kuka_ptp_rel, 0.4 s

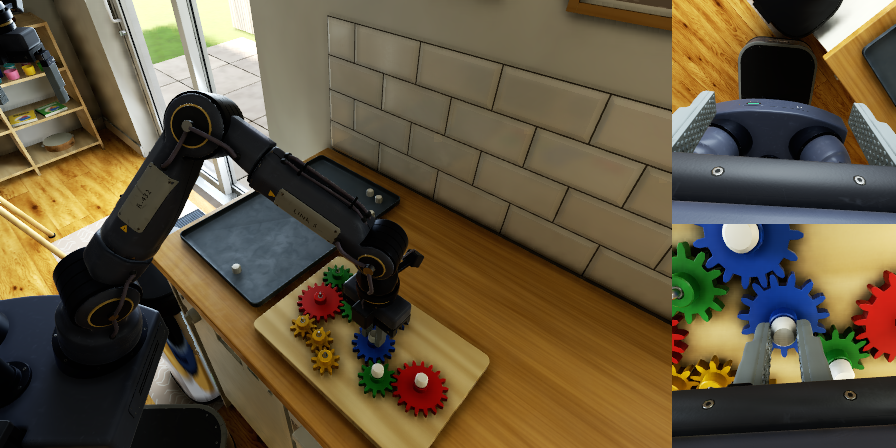R joints 51 27 -61 85 32 63 -71, 36 -671 972, -1 0 -100, -71 -71 0, 20. L joints -49 28 -3 59 -13 108 44, 377 -17 1287, 0 0 -100, 0 -100 0, 110. Torso joints 543. Base. Camera -381 -611 1627, 74 1 -67, -1 -100 -2

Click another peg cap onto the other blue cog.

R: PTP_REL {A1 0.15, A2 -0.31, A3 0.18, A4 0.38, A5 0.36, A6 -0.42, A7 -0.41}
R: GRIP(31.0)
L: PTP_REL {A1 -0.01, A2 -0.02, A3 0.00, A4 0.05, A5 0.00, A6 -0.03, A7 0.01}
